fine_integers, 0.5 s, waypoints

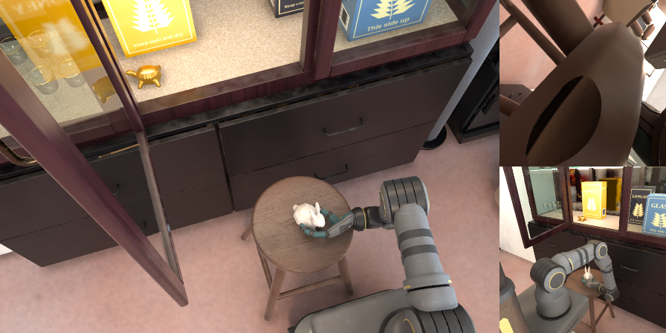R 445 81 478, 73 67 -12, -66 74 12, 57, tips 13 6 105, 19 75 106, 4 76 106. Camera 42 315 1671, 45 -9 -89, -28 -96 -5
44451,8067,47842,-5247,16487,6475,5657,1306,629,10484,1873,7529,10606,440,7562,10574

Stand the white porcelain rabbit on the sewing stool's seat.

44388,8002,47482,-5243,16512,6461,4194,1603,4629,9384,1772,5828,10505,339,5260,10074
